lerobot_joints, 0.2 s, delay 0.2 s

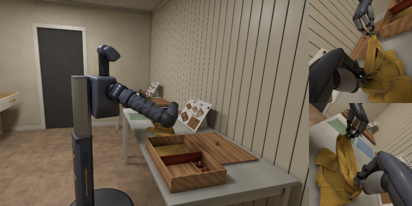R joints 53 54 -63 107 91 -38 -31, 531 -110 165, 21 29 -93, 35 87 35, 0, tips 12 41 124, 21 46 124, 1 50 127, -12 47 122, -28 49 109. L joints 75 55 -90 107 99 -24 -30, 531 94 166, 21 -30 -93, -35 87 -36, 0, tips 14 -37 125, 21 -50 126, 3 -47 125, -12 -47 122, -28 -49 109. Torso joints 722. Base. Camera -375 -1250 605, 55 81 -21, 83 -56 4
{"right_j1.pos": 53.3, "right_j2.pos": 53.6, "right_j3.pos": -62.7, "right_j4.pos": 106.9, "right_j5.pos": 90.8, "right_j6.pos": -37.7, "right_j7.pos": -31.4, "right_grip.pos": 0, "right_thumb_x.pos": 12.4, "right_thumb_y.pos": 41.5, "right_thumb_z.pos": 124.1, "right_index_x.pos": 21.3, "right_index_y.pos": 45.8, "right_index_z.pos": 124.1, "right_middle_x.pos": 1.2, "right_middle_y.pos": 50.4, "right_middle_z.pos": 126.8, "right_ring_x.pos": -12.4, "right_ring_y.pos": 46.6, "right_ring_z.pos": 121.7, "right_little_x.pos": -28.0, "right_little_y.pos": 48.7, "right_little_z.pos": 109.3, "left_j1.pos": 74.7, "left_j2.pos": 54.6, "left_j3.pos": -90.5, "left_j4.pos": 107.0, "left_j5.pos": 98.6, "left_j6.pos": -23.9, "left_j7.pos": -30.0, "left_grip.pos": 0, "left_thumb_x.pos": 13.6, "left_thumb_y.pos": -37.4, "left_thumb_z.pos": 124.8, "left_index_x.pos": 20.9, "left_index_y.pos": -50.4, "left_index_z.pos": 125.7, "left_middle_x.pos": 3.1, "left_middle_y.pos": -46.9, "left_middle_z.pos": 125.4, "left_ring_x.pos": -12.3, "left_ring_y.pos": -47.0, "left_ring_z.pos": 122.0, "left_little_x.pos": -27.6, "left_little_y.pos": -49.2, "left_little_z.pos": 109.1, "t1.pos": 722.1, "forward.pos": 0.0, "left.pos": 0.0, "turn_left.pos": 0.0}

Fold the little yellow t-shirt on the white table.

{"right_j1.pos": 56.7, "right_j2.pos": 51.8, "right_j3.pos": -61.4, "right_j4.pos": 104.7, "right_j5.pos": 87.4, "right_j6.pos": -37.7, "right_j7.pos": -24.2, "right_grip.pos": 0, "right_thumb_x.pos": 20.3, "right_thumb_y.pos": 77.4, "right_thumb_z.pos": 104.1, "right_index_x.pos": 18.7, "right_index_y.pos": 27.3, "right_index_z.pos": 114.0, "right_middle_x.pos": 5.2, "right_middle_y.pos": 36.6, "right_middle_z.pos": 119.2, "right_ring_x.pos": -12.4, "right_ring_y.pos": 46.5, "right_ring_z.pos": 121.6, "right_little_x.pos": -27.8, "right_little_y.pos": 49.5, "right_little_z.pos": 109.3, "left_j1.pos": 79.2, "left_j2.pos": 53.3, "left_j3.pos": -91.3, "left_j4.pos": 104.9, "left_j5.pos": 95.1, "left_j6.pos": -22.6, "left_j7.pos": -21.3, "left_grip.pos": 0, "left_thumb_x.pos": 20.6, "left_thumb_y.pos": -76.7, "left_thumb_z.pos": 103.6, "left_index_x.pos": 18.8, "left_index_y.pos": -27.3, "left_index_z.pos": 114.2, "left_middle_x.pos": 4.9, "left_middle_y.pos": -36.6, "left_middle_z.pos": 119.7, "left_ring_x.pos": -12.3, "left_ring_y.pos": -46.8, "left_ring_z.pos": 121.9, "left_little_x.pos": -28.0, "left_little_y.pos": -49.7, "left_little_z.pos": 109.1, "t1.pos": 723.3, "forward.pos": 0.0, "left.pos": 0.0, "turn_left.pos": 0.0}
